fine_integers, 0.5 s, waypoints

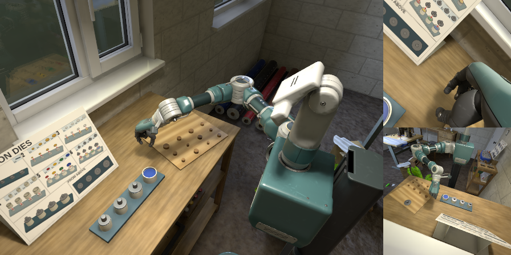R 599 -120 115, 0 0 -100, 99 12 0, 15, tips 15 25 124, 15 69 126, 6 43 74, -10 40 66, -21 39 60. Base. Camera 118 525 889, 30 -70 -65, -90 -44 6
59900,-12000,11498,-20804,-23531,-34,1536,1498,2548,12419,1487,6868,12560,612,4301,7376,-959,4003,6597,-2095,3928,5959,0,0,0

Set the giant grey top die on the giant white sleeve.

66605,-30824,10589,-22963,-21436,9,1563,1505,2526,12422,1471,6826,12551,580,4359,7349,-962,4007,6547,-2071,3931,5972,0,2,-1
